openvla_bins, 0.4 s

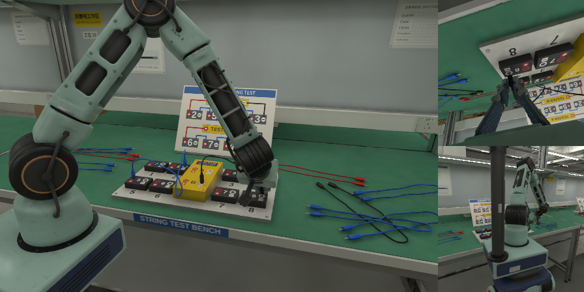R 129 124 854, 20 38 90, -96 -9 25, 12. Base. Camera 1357, -1 -93 -37

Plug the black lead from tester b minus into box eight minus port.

128 137 132 128 128 128 0 128 128 128
